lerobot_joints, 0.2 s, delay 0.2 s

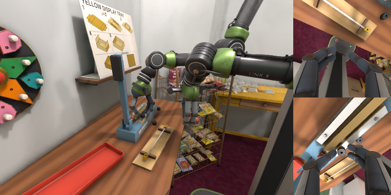R joints -32 13 75 14 -54 155, 510 66 86, -4 -5 -100, -62 -78 6, 26, tips 0 -22 145, 12 21 147, -12 21 146. L joints -12 -25 118 35 -73 117, 315 107 118, 0 0 -100, 32 -95 0, 30, tips 0 24 145, 12 -23 146, -12 -23 146. Torso joints 826. Base. Camera 296 620 382, 31 -88 -35, -94 -34 2
{"right_j1.pos": -31.6, "right_j2.pos": 13.0, "right_j3.pos": 75.3, "right_j4.pos": 14.4, "right_j5.pos": -54.4, "right_j6.pos": 155.2, "right_grip.pos": 21, "right_thumb_x.pos": 0.0, "right_thumb_y.pos": -22.1, "right_thumb_z.pos": 145.3, "right_index_x.pos": 11.5, "right_index_y.pos": 21.2, "right_index_z.pos": 146.8, "right_middle_x.pos": -11.5, "right_middle_y.pos": 20.9, "right_middle_z.pos": 146.5, "left_j1.pos": -12.5, "left_j2.pos": -25.4, "left_j3.pos": 118.2, "left_j4.pos": 35.1, "left_j5.pos": -72.8, "left_j6.pos": 116.6, "left_grip.pos": 24, "left_thumb_x.pos": 0.0, "left_thumb_y.pos": 24.0, "left_thumb_z.pos": 144.8, "left_index_x.pos": 11.5, "left_index_y.pos": -23.1, "left_index_z.pos": 146.5, "left_middle_x.pos": -11.5, "left_middle_y.pos": -23.0, "left_middle_z.pos": 146.2, "t1.pos": 826.1, "forward.pos": 0.0, "left.pos": 0.0, "turn_left.pos": 0.0}

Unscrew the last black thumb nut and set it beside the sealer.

{"right_j1.pos": -32.5, "right_j2.pos": 12.3, "right_j3.pos": 76.2, "right_j4.pos": 8.7, "right_j5.pos": -52.1, "right_j6.pos": 165.7, "right_grip.pos": 20, "right_thumb_x.pos": 0.0, "right_thumb_y.pos": -21.0, "right_thumb_z.pos": 145.2, "right_index_x.pos": 11.5, "right_index_y.pos": 21.1, "right_index_z.pos": 146.9, "right_middle_x.pos": -11.5, "right_middle_y.pos": 20.8, "right_middle_z.pos": 146.4, "left_j1.pos": -12.5, "left_j2.pos": -25.4, "left_j3.pos": 118.1, "left_j4.pos": 35.1, "left_j5.pos": -72.8, "left_j6.pos": 116.7, "left_grip.pos": 24, "left_thumb_x.pos": 0.0, "left_thumb_y.pos": 24.0, "left_thumb_z.pos": 144.7, "left_index_x.pos": 11.5, "left_index_y.pos": -23.2, "left_index_z.pos": 146.4, "left_middle_x.pos": -11.5, "left_middle_y.pos": -23.1, "left_middle_z.pos": 146.1, "t1.pos": 826.1, "forward.pos": 0.0, "left.pos": 0.0, "turn_left.pos": 0.0}
